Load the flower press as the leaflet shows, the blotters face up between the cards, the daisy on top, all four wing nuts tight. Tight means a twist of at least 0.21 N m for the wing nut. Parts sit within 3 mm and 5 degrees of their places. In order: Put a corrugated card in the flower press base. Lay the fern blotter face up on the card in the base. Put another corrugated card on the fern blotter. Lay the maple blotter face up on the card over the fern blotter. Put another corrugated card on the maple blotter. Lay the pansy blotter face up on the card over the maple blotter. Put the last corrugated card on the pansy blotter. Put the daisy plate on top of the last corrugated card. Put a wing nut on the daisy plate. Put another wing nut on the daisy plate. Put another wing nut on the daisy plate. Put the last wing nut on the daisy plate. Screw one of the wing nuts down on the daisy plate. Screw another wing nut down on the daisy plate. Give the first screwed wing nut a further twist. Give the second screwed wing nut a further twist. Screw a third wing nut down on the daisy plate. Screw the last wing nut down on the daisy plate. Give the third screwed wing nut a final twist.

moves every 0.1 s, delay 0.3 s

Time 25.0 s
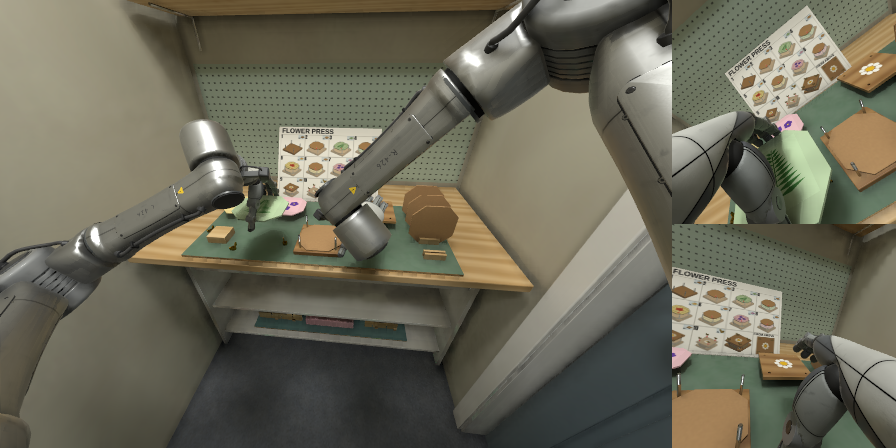C535 R516591375480580557560464572104t506462616i525640615m507639616r489640611e555492309 L461579379501600509489509401104t507521628i526376628m507376628r489374623e389575318 E501534

R523504494512512509500 L545531515t499494502
R523505495512512509500 L534529512t499494502r500501500
R523505496512512509500 L523525508t499495502e517511503
R523505497512512509500 L511517503t499495502e506507500
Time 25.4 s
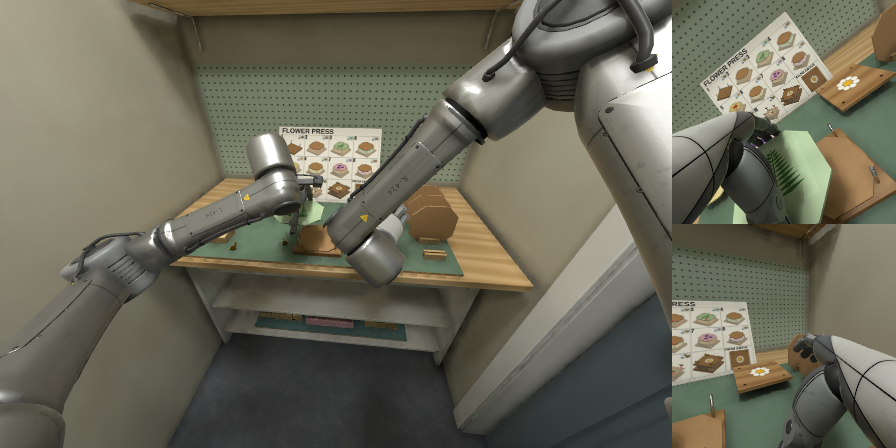C535 R526591372481566573576463553104t506462616i525640615m507639616r489640611e556497313 L483588385501600508489508401104t507521628i525376628m507376628r489373623e407579326 E501534

R523505499511512509500 L503509500t499495502i499504502r500499500
R524506501511512510500 L500504499t499494502m500502500
R525506502512512510500 Lt499494502
R526505503512512509500 Lt499494502r500501500
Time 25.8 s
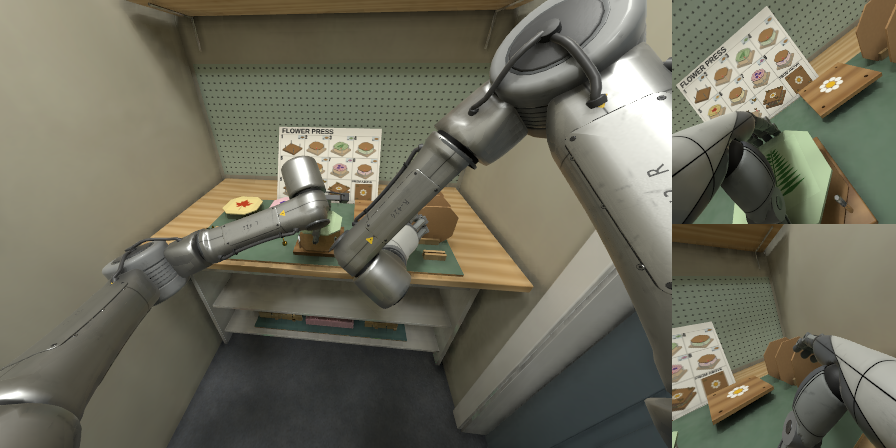C535 R536592371487549586589467532104t506462616i525640615m507639616r489640611e558506318 L491597388501600509489509401104t507522628i525376628m507376628r489374623e412583326 E501534

R527505505512511509500 Lt499495502
R529505508512511509500 Lt499495502
R531505510512512510500 Lt499495502r500499500
R534504514512512510500 Lt499494502m501502501
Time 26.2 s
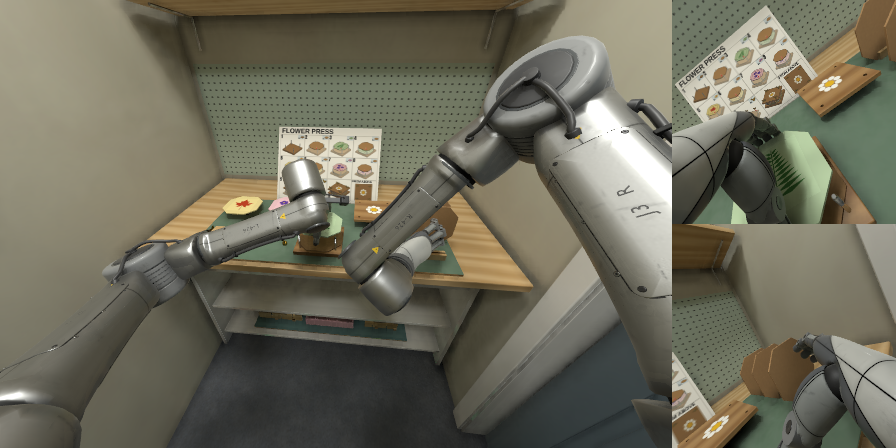C535 R548594372497532595597477511104t506462616i525640615m507639616r489640611e564514322 L491598388501600509489509401104t507521628i525376628m507376628r489374623e411583326 E501534

R536503516511511509500 Lt499494502
R533502516509510507500 Lt499494502r500501500
R526502513507507506500 Lt498495502
R516501508504504504500 Lt498495502
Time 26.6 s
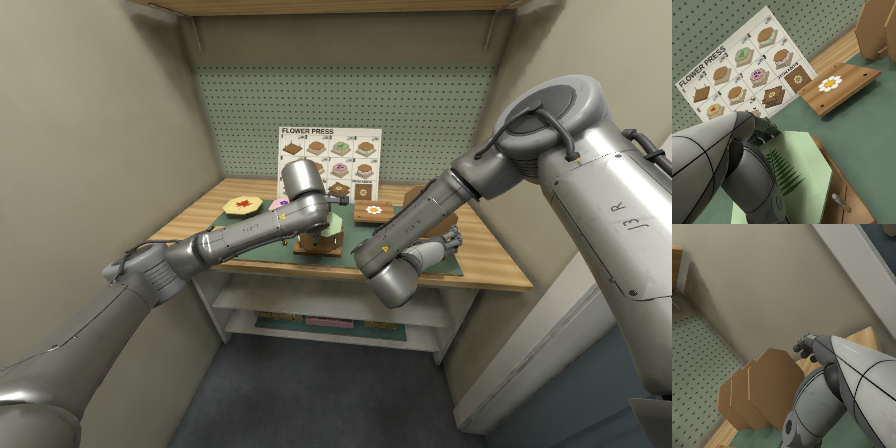C535 R563595378510515598599491491104t506462616i525640615m507639616r489640611e573522323 L491598388501600509489509401104t507521628i525376628m507376628r489373623e411583326 E501534

R507500503 Lt498495502r500499500
R501500499501501500500 Lt499494502i500504501m500502500
Lt499494502
R500501499500500500500 Lt499494502r500501500
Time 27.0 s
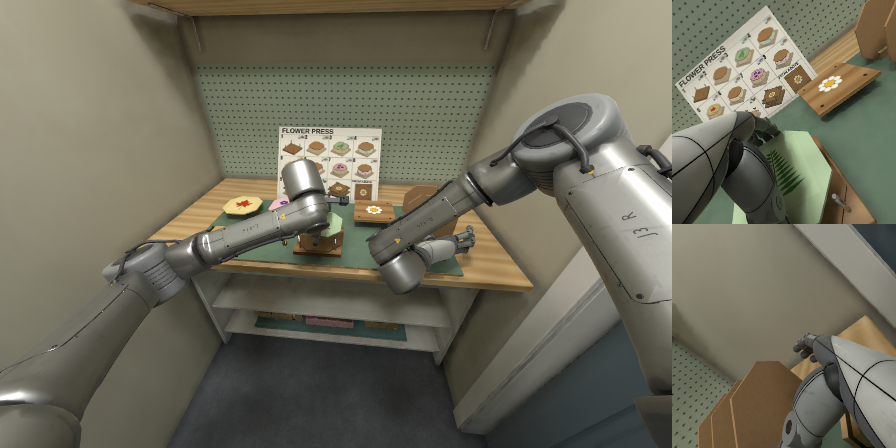C535 R573595383519507598598500481104t506462616i525640615m507639616r489640611e578524323 L491598388501600509489509401104t507522628i525376628m507376628r489374623e411583326 E501534

Lt499494502
R500500501t500502501i500497502m500498501r500499501 L500501499500499500500t499495502
R500500507t501506504i500494505m500495505r500496505 L500503500500499498500t499495502r500499500
R501500513t500507508i500491508m500491508r500492508 L500505501500499497500t499495502
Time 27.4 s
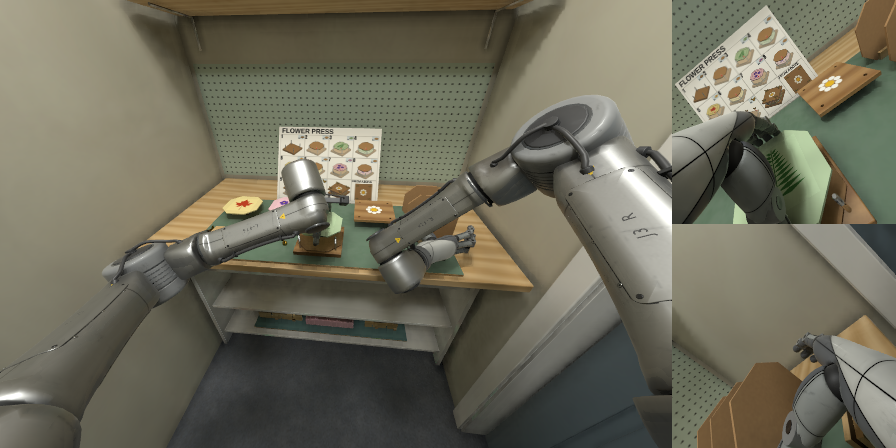C535 R573595383519507598598499481104t506462616i525640615m507639616r489640611e578524323 L491598388501600509489509401104t507521628i525376628m507376628r489374623e411583326 E501534

R501501515499499501500t501511509i500490509m500490509r500490509 L500509500500499497500t499494502m499502501
R501501514t501507506i500489509m500489509r500489509 L500513499t499494502r500501500
R501500508t501505502i500495504m500495504r500494504 L500516499t499494502
Rt500499500i500499500m500499500r500494504 L500516499t499495502
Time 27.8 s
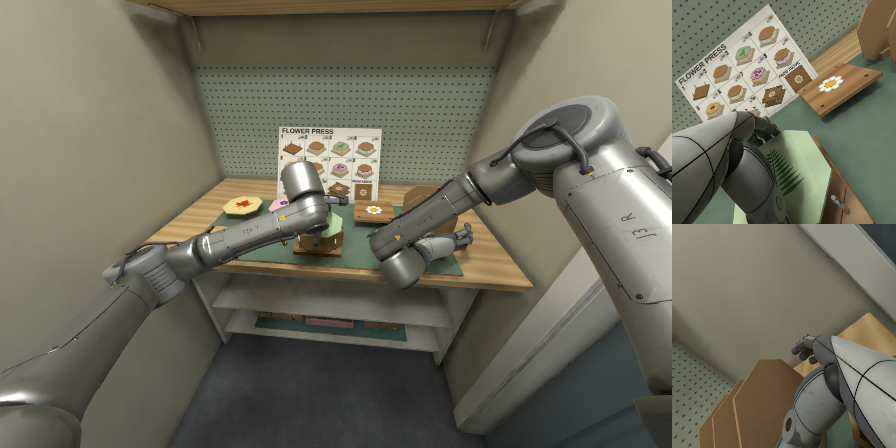C535 R573595387519507598598500481104t506469622i525633621m507633622r489634617e578525323 L492599389504600509490509401104t507522628i525376628m507376628r489373623e411585325 E501534

Rt499502501i500498500m500501498r500495503 L500511499t499495502r500499500
Rt499504502i500497501m500500499 Lt499495502
R500500501t499505502m500499500r500499500 L499501500t499494502m500502500
Rt499504502i500496502m500498501r500498501 Lt499494502r500501500
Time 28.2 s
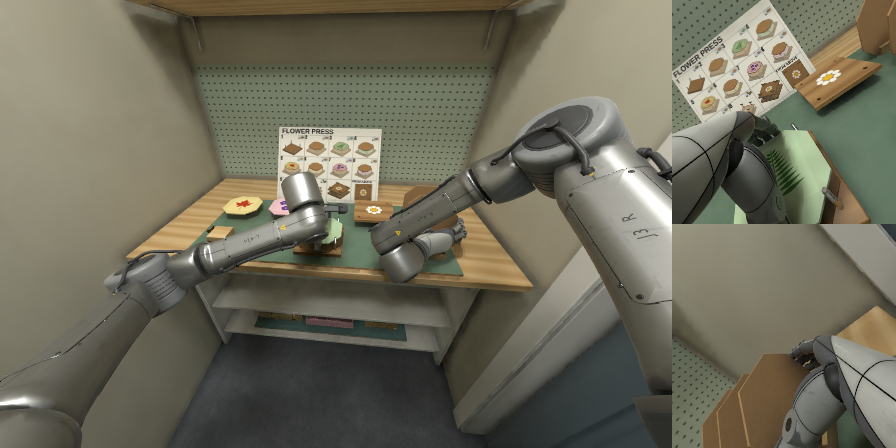C535 R574595390518508598598500482104t507471624i525626626m507626627r489625624e578525323 L492606388505600509490509401104t507521628i525376628m507376628r489374623e410589324 E501534

Rt499505502i500495502m500497501 Lt499494502
Rt499504501m500498501r500498501 L500500499t499495502
Rt499504501r500497501 Lt499495502r500499500
Rt499503501m500499501 Lt499495502
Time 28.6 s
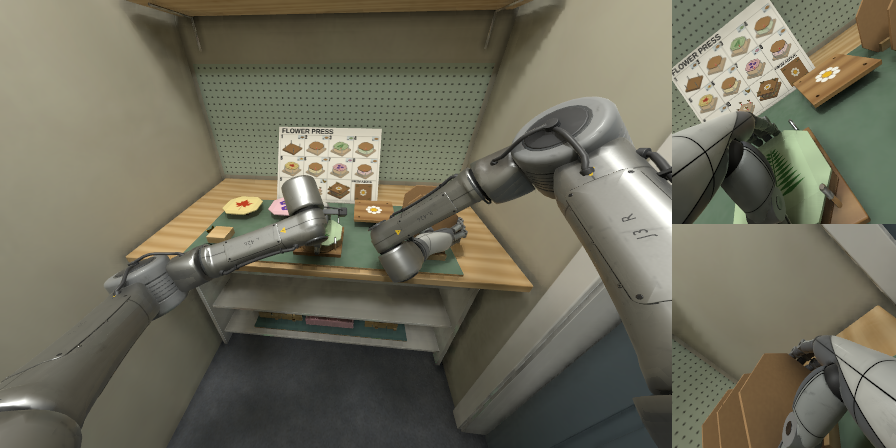C535 R574595390518508598598500482104t507475627i525625627m507625627r489624625e578525323 L491606389505599509490509401104t507521628i525376628m507376628r489374623e410589324 E501534

Rt498503501i500495502 Lt499494502
Rt498503502i500495503 Lt499494502r500501500
Rt498503502 Lt499494502
Rt498504501 Lt499495502
R500500500t498505501 L499501500t499495502r500499500
Rt498505501 Lt499495502
Rt498504502m500499501 Lt499494502
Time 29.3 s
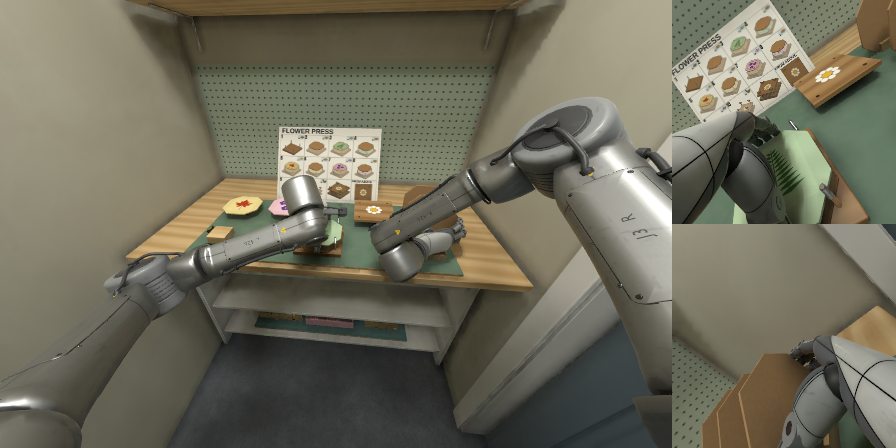C535 R574595390518508598598500482104t507475627i525625627m507623628r489624625e578525324 L491606389505599509490509401104t507521628i525376628m507376628r489374623e410589324 E501534

Rt498504501 Lt499494502r500501500
Rt498504502m500499501 L500500499t499497501i500502501m500501500r500501500
R499500499501500500500t498505501 L500499499t500501500i500501500m500501500r500499500
R499501498502500500500t498505501m500499500 Li500499500m500499500
R499501496503500500500t498505501 L500499498t500501500i500499499m500499499r500498499
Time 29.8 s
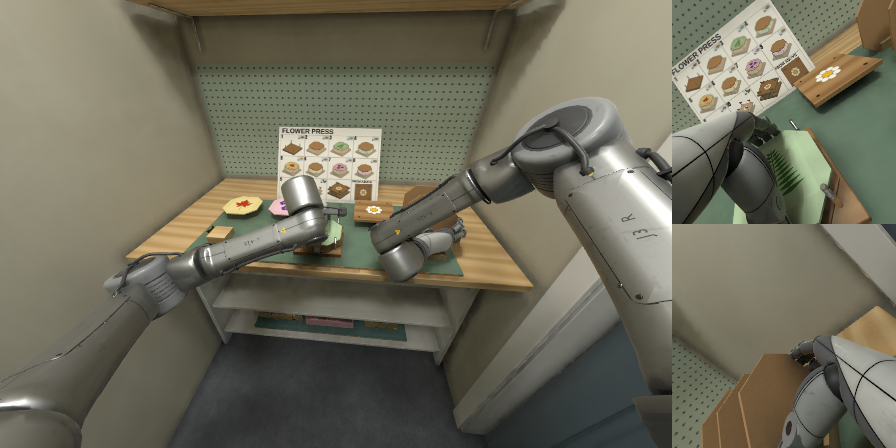C535 R574595390518508598598500482104t507476627i525624628m507623629r489623625e578525324 L491606389505599509490509401104t507521628i525376628m507376628r489374623e410589324 E501534

R499499495503500500500t498505502m500498501r500497501 L500499498t500501500i500499499m500498499r500499498
R500496496503500500500t498505502i499494503 Lt500502499i500499498m500498498r500498498
R500489497t498505502 L500499498t500505496i500494496m500495496r500495496
R500480498t498506502i499495502 Lt499510491i500490492m500491493r500492493
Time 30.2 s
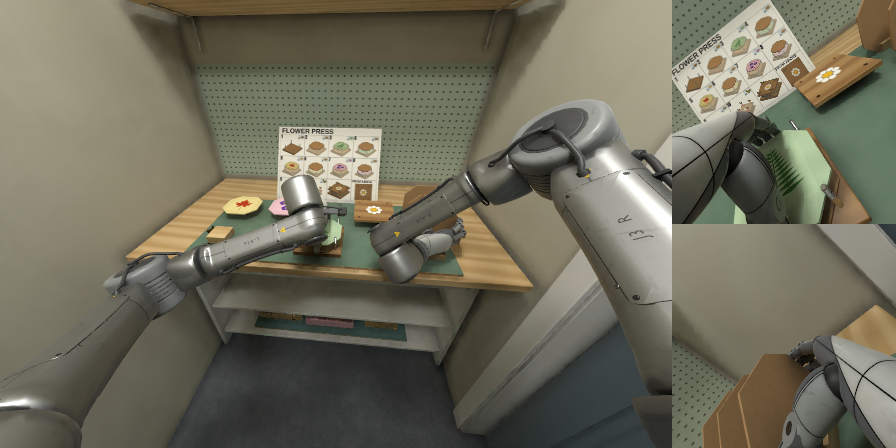C535 R573595389519505598598500481104t507477627i525623628m507622629r489622626e578526324 L491606388505599509490509401104t507523627i525374627m507374627r489372622e410589324 E501534

R497475500499498498500t498506502e499477492 L499496498t499514489i500488490m500490491r500493493
R492475502496496496500t497506502 L498488499m500491492r500493493
R485479505493494495500t497506502i500496502 L490481499
R480483508491492493500t497505502 L478479499500500501500i499499499r500497498
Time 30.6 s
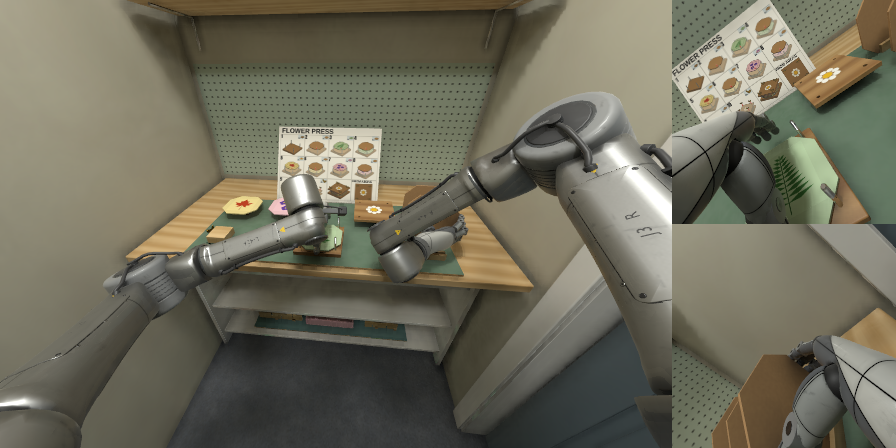C535 R573588389518503598598500482104t507477627i525623629m506621630r489622626e578520322 L491605388505599509491509401104t508521626i525367621m507367621r489366616e410588324 E501534

R476487508489490491500t497506502 L463484503e473487493
R474489508488489490500t497505502i500496501 L450490510500500501500e464489487
R474490507488488490500t497506502 L444495518e464492484
R475491505488489490500t497506502 L444500526500501501500
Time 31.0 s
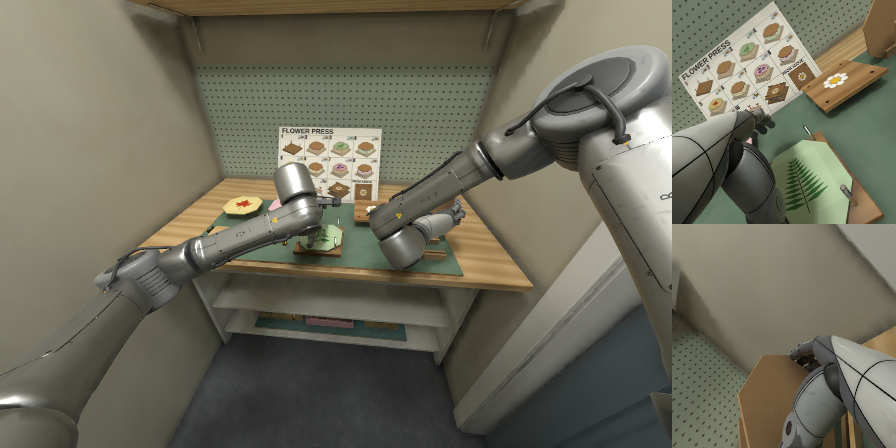C535 R566580392509513599599490493104t507476627i525623629m506621630r489622626e575510318 L484597388504599509490510401104t506538615i525361615m507360615r489360611e403583323 E501534

R476493504488489491500t497507502 L447503532
R475494503488489491500t497506502 L448505535
R475494502488489491500t497506502 L449506537
R474495502488489491500t496505502 L451507538501500501500
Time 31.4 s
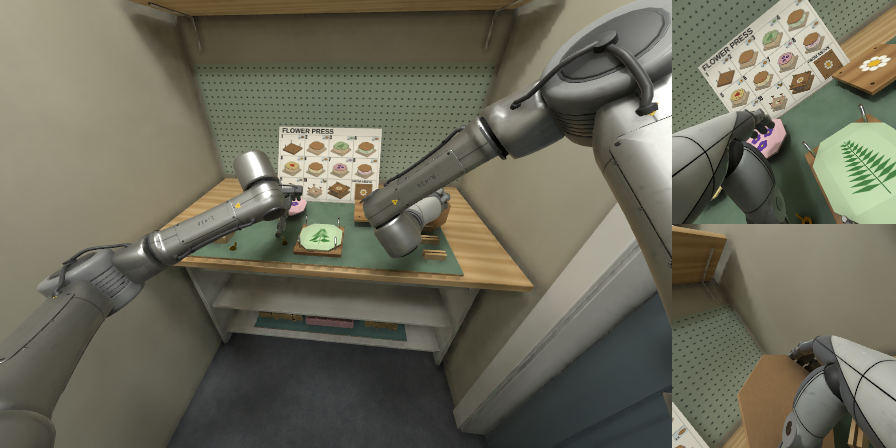C535 R554577395496531595596476512104t507476627i525623628m506621630r489622626e571502314 L461595398503600509489509401104t506538615i525361615m507360615r489360611e390580317 E501534

R475496501488489490500t496506502 L453509540
R475498500488489490500t496506502 L454510541
R475498500488488491500t496507502e491487491 L455511539
R474499499488488491500t496506502 L458510537502500501500
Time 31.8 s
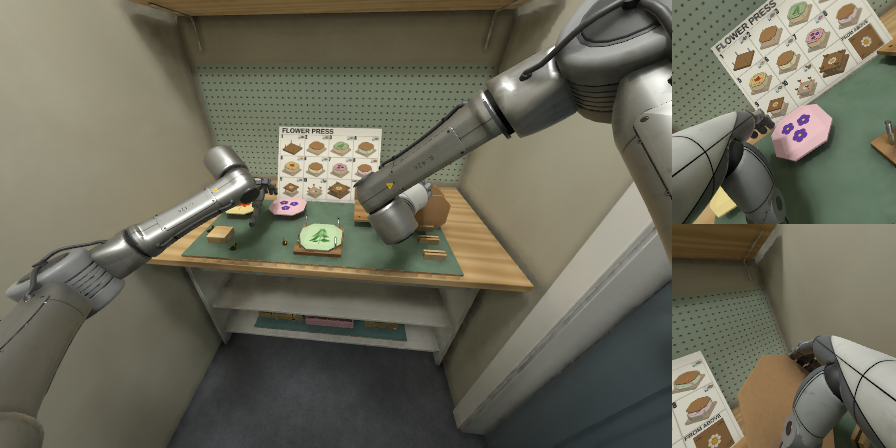C535 R542575397486549586588467533104t507476627i525623628m506621630r489622626e568496311 L439598415502600508488508401104t506538615i525361615m507360615r489360611e388577317 E501534

R474501498488489491500t496506502e497494496 L467508529
R474502498488489491500t496506502e505500500 L481506518
R475503498488489491500t496507502e502501500 L491503509
R474504497488489490500t496507502e495499500 L498501503
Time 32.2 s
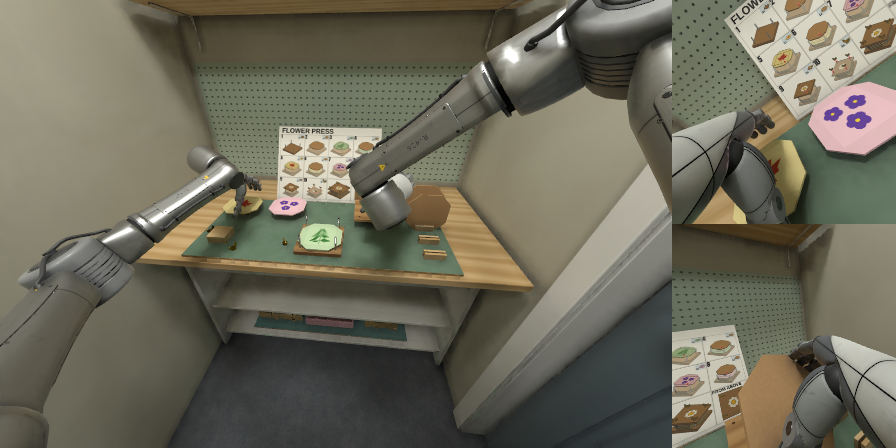C535 R531575397481566573576463554104t507476627i525623628m506621630r489622626e565491308 L420602433502600508488508401104t506538615i525361615m507360615r489360611e394573321 E501534

R472506496488489490500t496506502e490499500
R472507496488489491500t496506502r501497501e489500501
R473509497488488491500t496506502e489503503
R473510496488488491500t496507502
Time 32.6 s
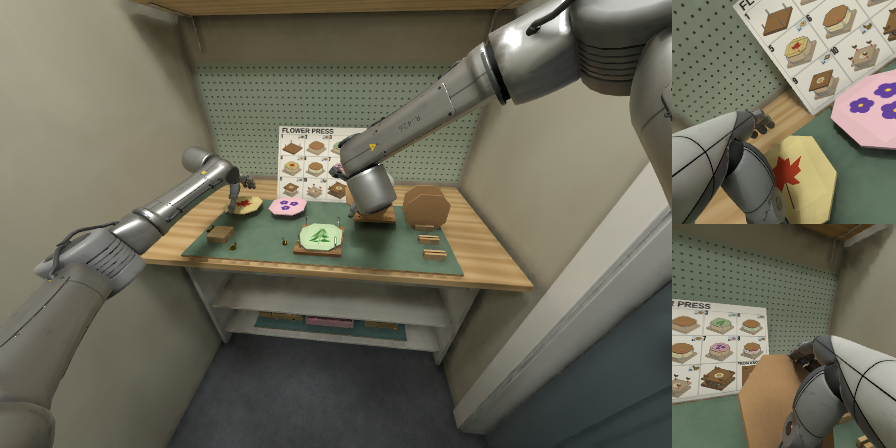C535 R519578395482581556560465571104t507477627i525623628m506621630r489622626e562491308 L416604437501600509488509401104t506538615i525361615m507360615r489360611e396573322 E501534

R472512495488489491500t496507502r500497501
R472514495488489491500t496506502
R472515495488489491500t495506502
R472517495488489491500t495506502
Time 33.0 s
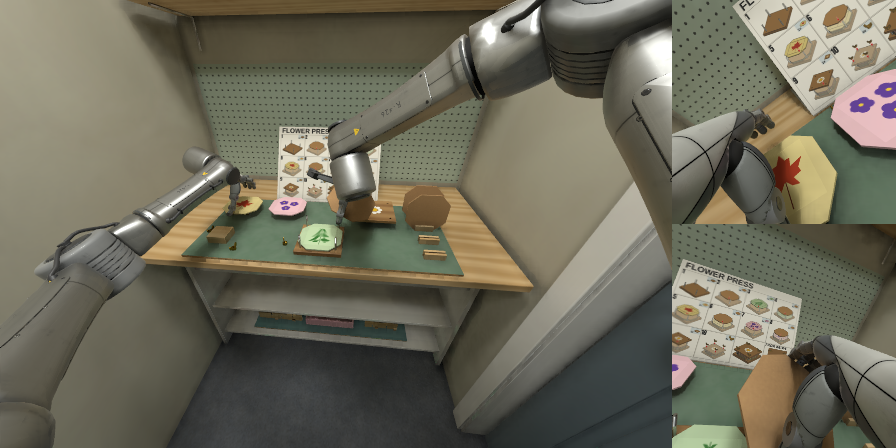C535 R507582393486592537542472586104t507477627i525623628m507621630r489622626e557493310 L416604437501600509488510401104t506538615i525361615m507360615r489360611e396573322 E501534

R472519495489489491500t495507502m501499501
R474520495490489492500t495507502
R479519496491491494500t495507502
R487517497494495496500t495506502
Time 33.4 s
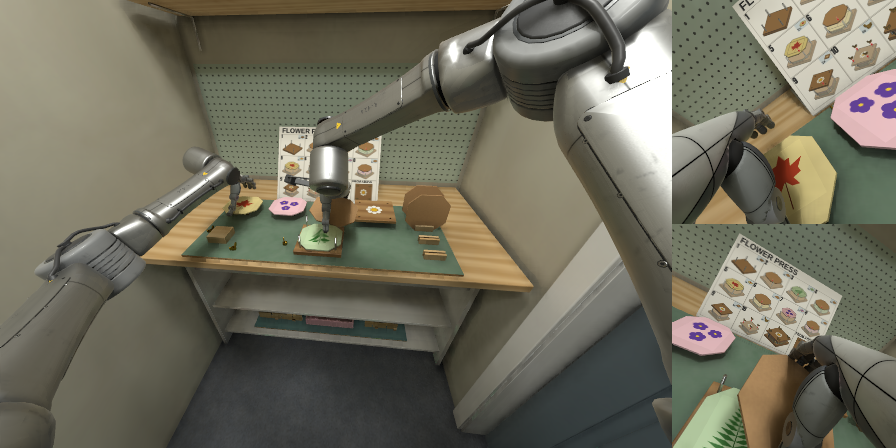C535 R494589391495598517525485596104t507476627i525623628m507621630r489622626e550501315 L416604437501600510488510401104t506538615i525361615m507360615r489360611e396573322 E501534

R494512498498498498500t495506502
R498506498500499500500t495506502m500499500
Rt495507502
Rt495507502
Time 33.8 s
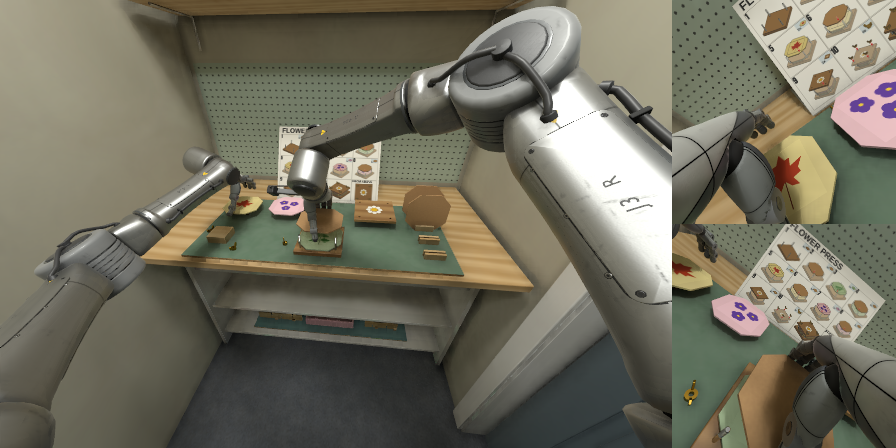C535 R486597389503600505513495599104t507476627i525623628m507621630r489622626e546508318 L417604436501600509488510401104t506538615i525361615m507360615r489360611e396573322 E501534

Rt496507502
Rt495507502
Rt495506502
Rt495506502
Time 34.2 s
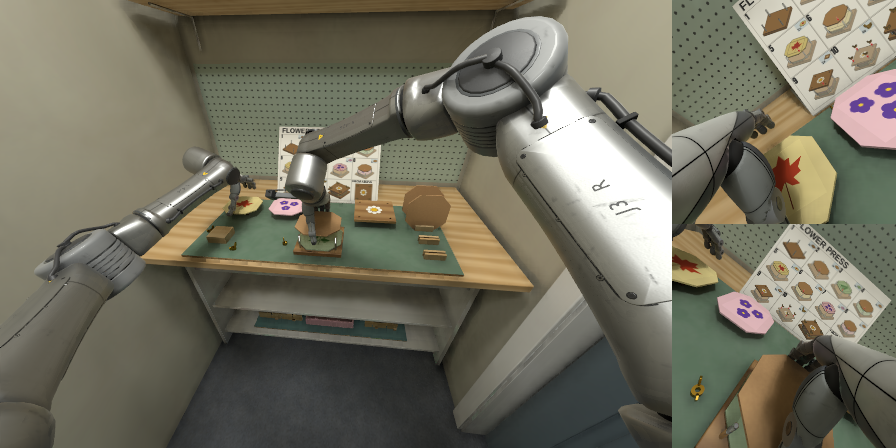C535 R486598389503600505513495599104t507476627i525623628m507621630r489622626e546508319 L417604437501600509488510401104t506538615i525361615m507360615r489360611e396573322 E501534

Rt495506502
Rt496507502
Rt496507502
Rt496507502
Rt496506502 L501500499
Rt495506502
Rt495506502 L501501499t500498501i500502502m500501502r500502502
R502502499501500499500t496507502 L501507499t501494504i500506505m500505505r500505505
R503503499503499499500t496507502m499499500 L501513499t500493508i500509508m500508508r500508508
R502506499t496507502 L501513499t501489509i500511509m500510509r500510509
R501508499t496506502 L501510499t501492506i500511509m500511509r500511508
R501512498t495506502 Li500505504m500506504r500506504
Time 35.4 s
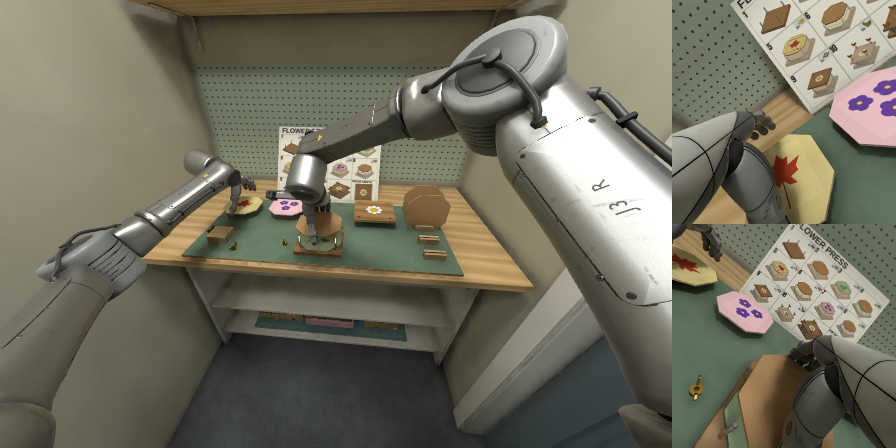C535 R487599389503600507512493599104t507477627i525623628m507621630r489622626e545508318 L417607437501600509488509401104t506533620i524366620m507365620r489364616e396575322 E501534

R501514499t495506502 L500502499t500499501i500501501r500505503
R501514499t495507502 Li500503500m500500499r500501500
R501511499t496507502m501499500 Lt499496502i500504501m500501499
R501506499t495507502 Lt499496501i500504501m500502500
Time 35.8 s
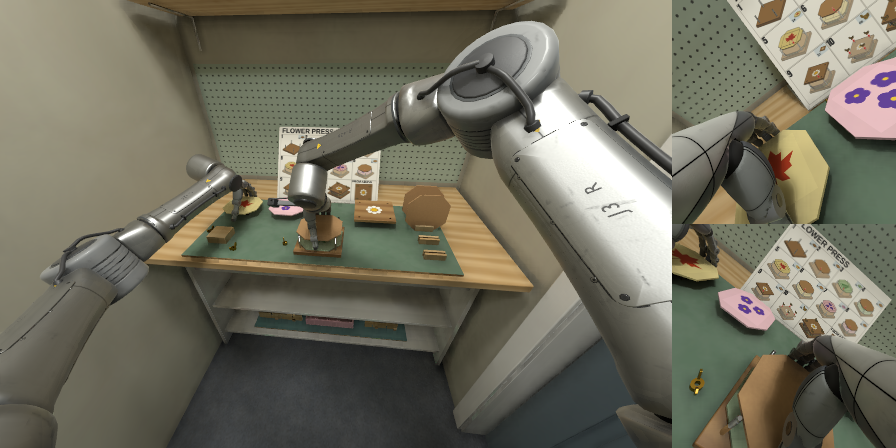C535 R487603389504600508512492599104t507476627i525623628m506621630r489622626e544510319 L417609437501600510488510401104t507528625i524372626m507372627r489373623e396576322 E501534

Rt495506502 Lt499495502i500504502m500503501
Rt495506501 Lt499496502i500505503
Rt495507502m500499500 Lt499497502m500502502
Rt495507502 Lt498497501
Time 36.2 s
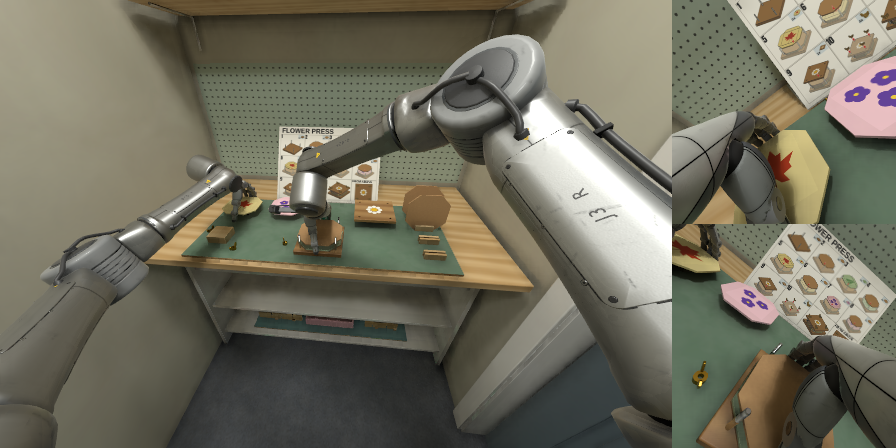C535 R487606389503600508512492599104t507476627i525623628m507621630r489622626e544511320 L417609437501600509488510401104t507524627i525375627m507375627r489374623e396576321 E501534

Rt495505501 Lt499496501m500502501
Rt496504501i500497501r500498501 Lt499496501
R500500499t499502500i500499500r500499500 Lt498496502
R500499499t500499500i500501500m500501500r500501500 Lt498496501i500505502m500502501
Rt500499500i500501500r500501499 Lt498496501
R501499499t500498500i500501499m500502499r500501499 Lt498495501
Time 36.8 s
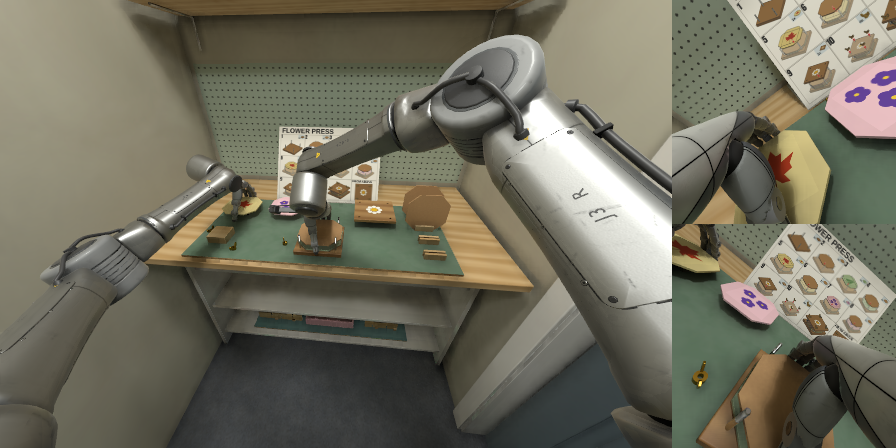C535 R487606389503600508512492599104t507477627i526623628m507621630r489622626e544511320 L417609437501600510488510401104t507523627i525376628m507376628r489374623e396576321 E501534

R501499498t500498500r500501499 Lt498496501
Rt499496498i500503497m500503497r500503498 Lt498496501m500503501
Rt500493493i500508493m500509493r500509492 Lt498496501
R501499499t499492491i499511490m499510492r500510491 Lt498496501
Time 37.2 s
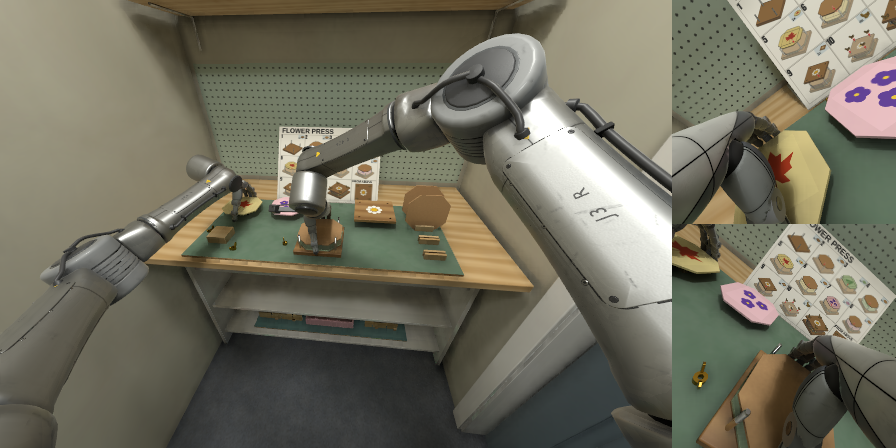C535 R487606389503600508512492599104t507475626i526625627m507623629r489624625e544511320 L417609437501600510488510401104t507522627i525376628m507376628r489374623e396576321 E501534

R501492499t499489491i499512490m499510492r500511490e499493496 Lt498496501i500505502
R502484498501501501500m499509492r500509493e501488494 Lt498496501i500506503m500503501
R505480496504503503500e505485493 Lt498496502
R511481495506506505500t500497497e508482491 Lt497496501
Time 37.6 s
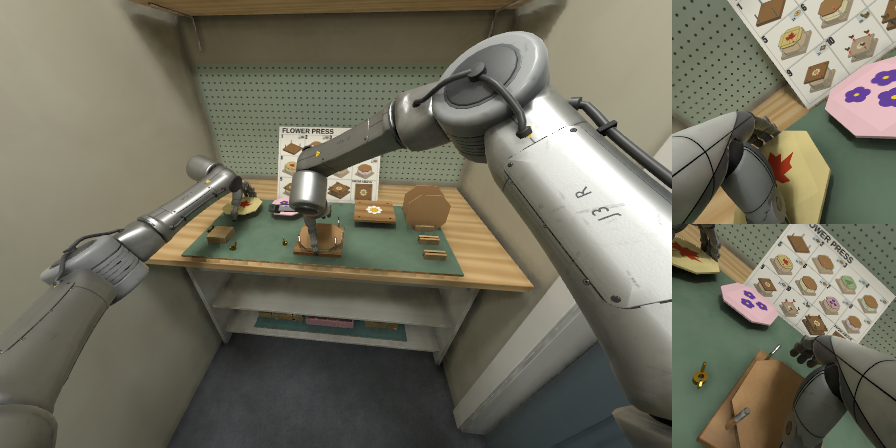C535 R487604389504600508512492599104t506471624i525636617m507633621r489634615e544509319 L417609437501600510488510401104t507522627i525376628m507377629r489374623e396576321 E501534

R516484493508508507500 Lt498496501
R520488492510510508500t500499499 Lt498495502i499505502
R522491491511511509500 L501500498t497496502
R523492491512511510500 L501498498t497496502
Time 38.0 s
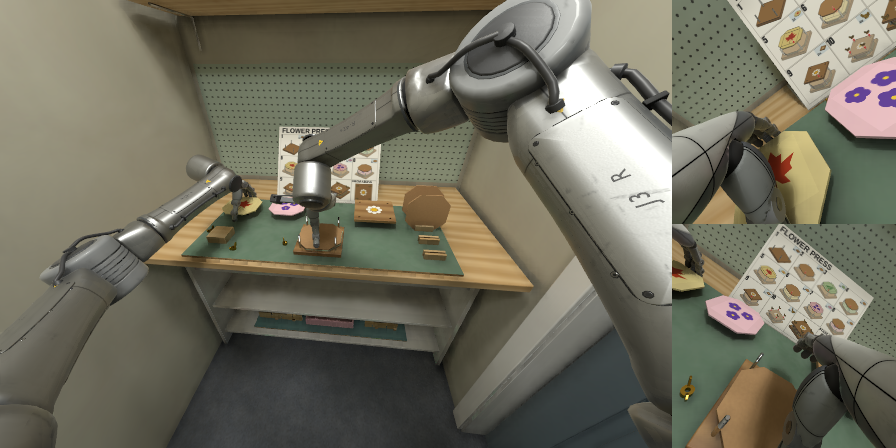C535 R491596387497599517521484597104t506462616i525640615m506640615r489640611e547501315 L417609437501600510488510401104t507522627i525377628m507377629r489374623e396576321 E501534

R524492492512512509500 L504490497t498495502
R525493493512512509500 L510480495t498494502i500504502e497489500
R526494494511512509500 L521470489t498493502
R527494494511511509500 L532463482t497494502
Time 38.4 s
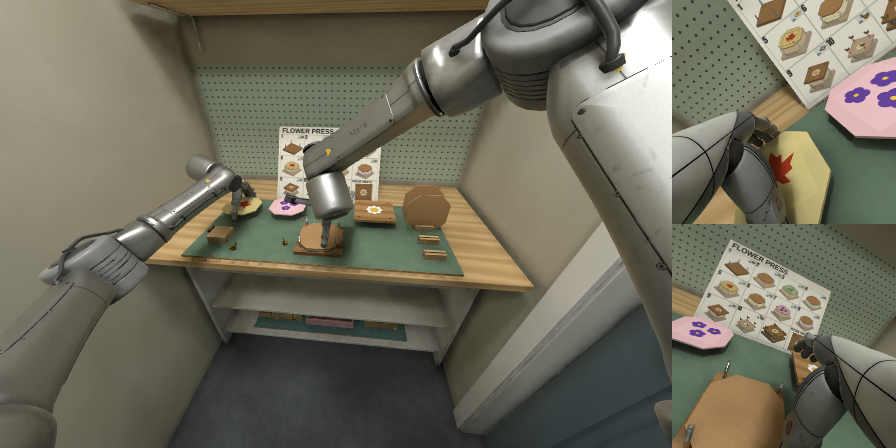C535 R500591385488593535539472588104t506462616i525640614m506640615r489640611e549493309 L417608436501600509488510401104t507524627i525377629m507377629r489374623e396575321 E501534

R528496495512511509500 L540462477t497494502
R528496497512512509500 L545462475t497494502m501503501
R528497498512512509500 L548465474t497494502
R529498498512512509500e506506505 L550468472499500500500t497494502
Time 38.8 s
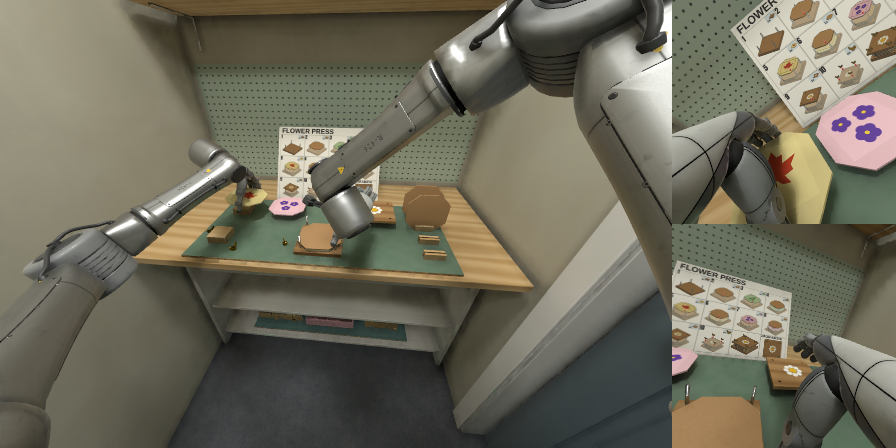C535 R511588383483583553557465574104t506462616i525640614m506640615r489640611e552492309 L429593429501599510489510401104t507523627i525377629m507377629r489374623e393571321 E501534

R531500500512511509500e506508506 L551474469t497494502
R531501501512511509500 L552480467t497494502
R531501502512512510500 L553488467t497494502
R531502503512512510500 L554498466t497494502e518501509
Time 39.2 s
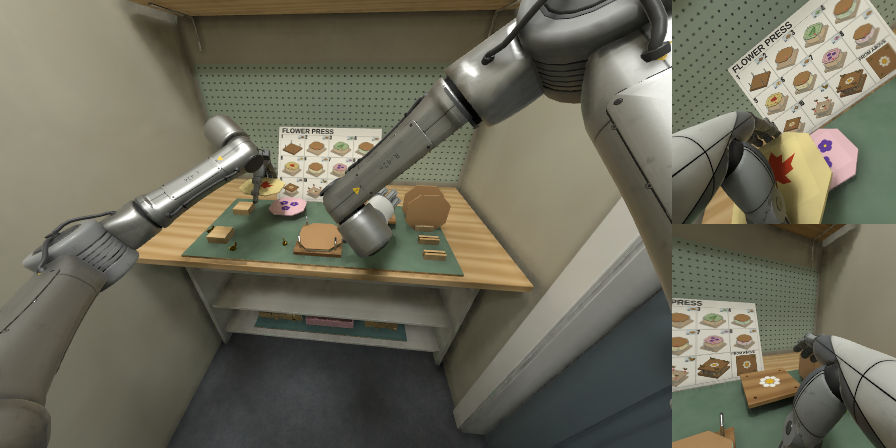C535 R524586383482569570574462556104t506462616i525640614m506640615r489640611e556494310 L450580417501599510489510401104t507523627i525377629m507377629r489374623e396568323 E501534

R531504504512512509500 L553509466499500500500t497494502i500503501e519506508
R531505505512512509500 L550519467t497494502e520513507
R531505507512511509500 L546529469t497494502e520519505
R531506508512511509500 L541536472t498494502i499503501
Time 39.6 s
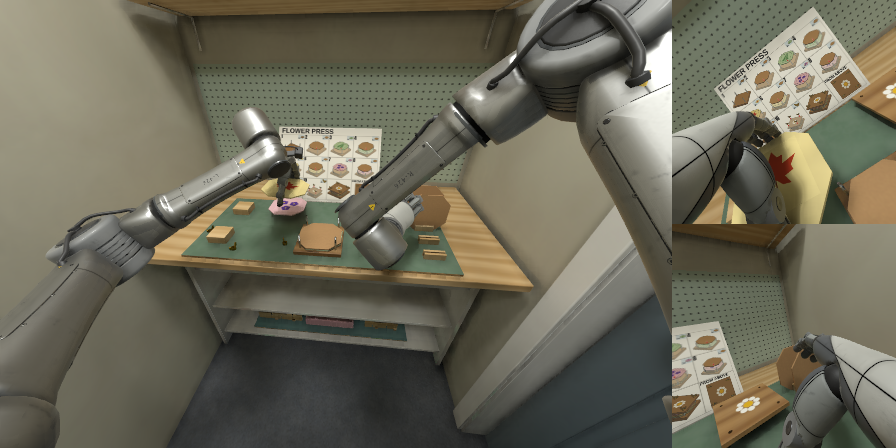C535 R538586385487553584587466535104t506462616i525640614m506640615r489640611e561500314 L472578402501599510489510401104t507523627i525377629m507377629r489374623e402569326 E501534

R531507509512511510500 L531536478t498493502
R530508511512511510500 L521531484t498494502
R530509512512512509500 L511520491t498494502
R529510513512512509500 L503510496t498495502
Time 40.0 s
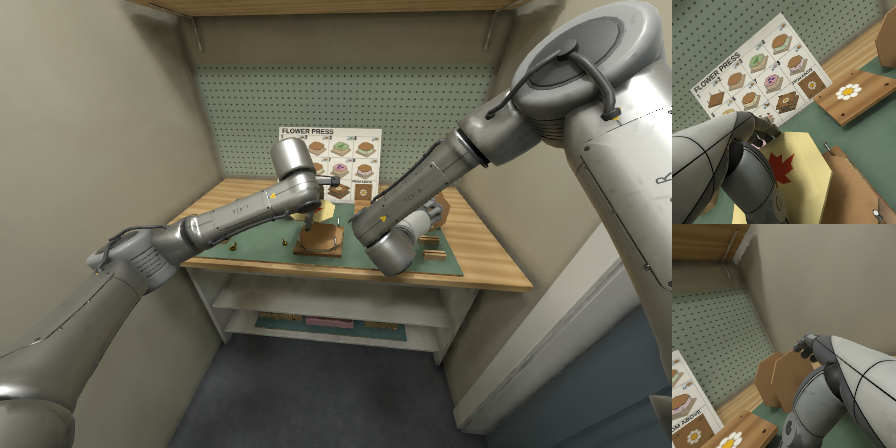C535 R552588389495535593596475514104t506462616i525640614m506640615r489640611e567508318 L489592390501599510489510401104t507522627i525377629m507377629r489374623e410578327 E501534

R529511514512511510500 L500504499t498494502m499503501
R528512515512511510500 Lt498494502
R525512513510510508500 Lt498494502
R520509511508508506500 Lt498494502m500503501
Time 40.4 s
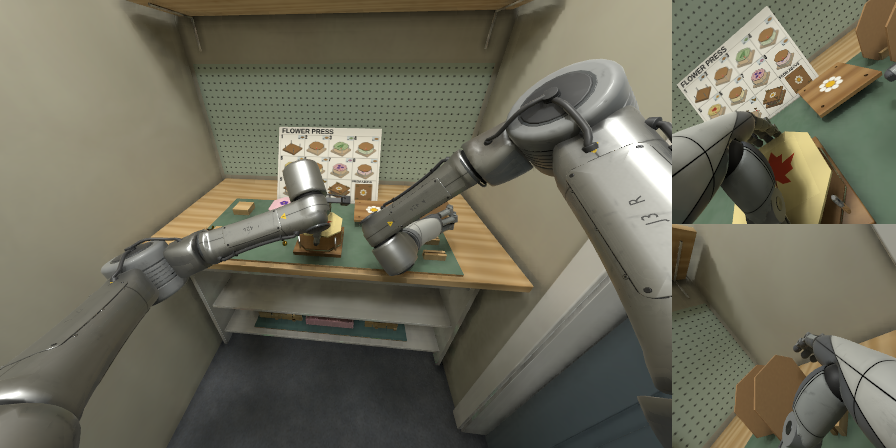C535 R565591395508518598599488494104t506462616i525640614m506640615r489640611e573519322 L492598388501600510489510401104t507522627i525377629m507377629r489374623e411582326 E501534

R512505506505505504500 Lt497494502
R505502502502502502500 Lt497495502
Lt497495502
Lt497494502
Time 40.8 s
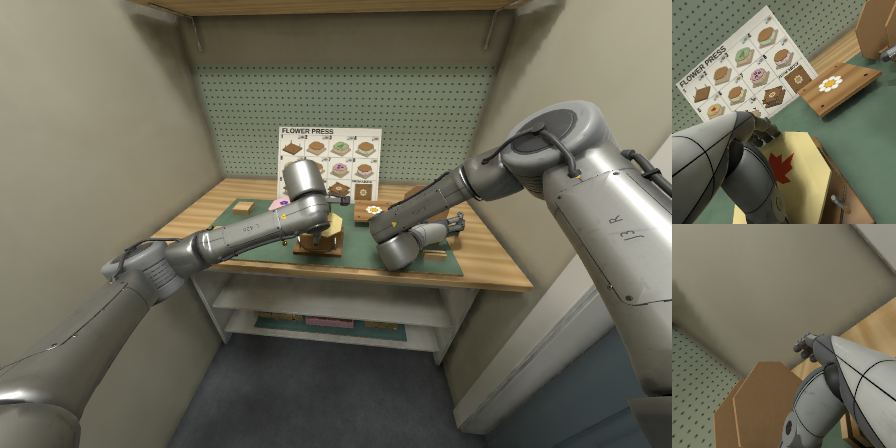C535 R574595400519507598598499481104t506462616i525640614m506640615r489640611e576527325 L492598388501600509489509401104t507522627i525377629m507377630r489374623e411582326 E501534

R500501499 Lt497493502
Lt497493502
Lt497494502
Lt497494502m501503500
Lt497494502
Lt497493502
Lt497493502
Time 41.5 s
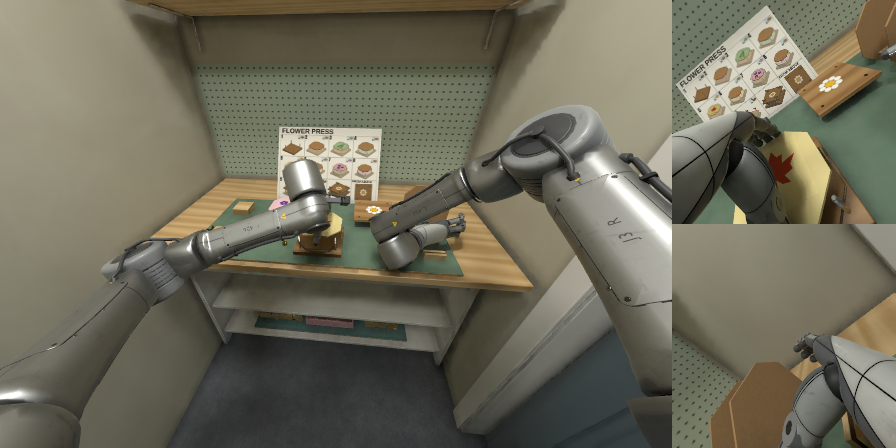C535 R575595400519507598598500481104t506462616i525640614m506640615r489640611e576527325 L492598388501600509489509401104t507522627i525377629m507377630r489374623e411582326 E501534

Lt497494502m500503501
Lt497494502
Lt497494502
R500500503t500503502i500496504m500497504r500497503 L500501499501499499500t497494502
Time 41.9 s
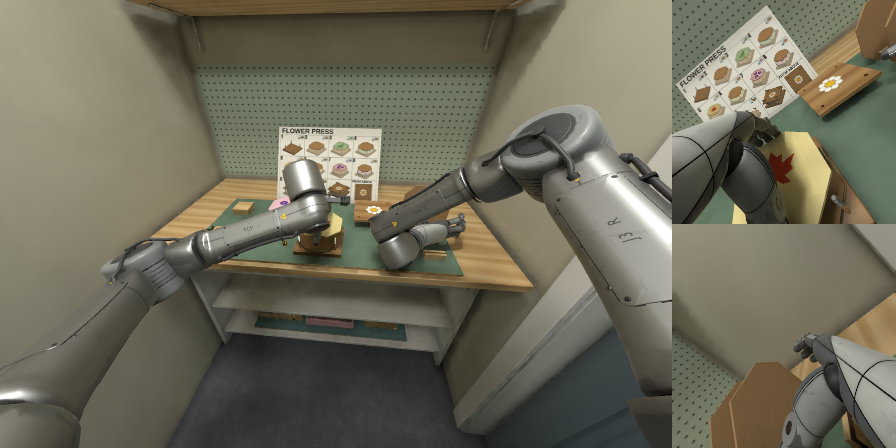C535 R575595400519507598598500481104t506462616i525640614m506640615r489640611e576527325 L492598388501600509489509401104t507521627i525377629m507377629r489374623e411582326 E501534

R501500510t501507505i500493507m500493507r500493506 L499502500502499497500t497494502
R501500515501499500500t501508509i500490509m500490509r500490509 L499504501501499496500t497494502
R501500516t501511509i500489509m500489509r500489509 L499507500t497493502
R502500511t501506505i500493505m500494504r500490508 L500511499t497493502
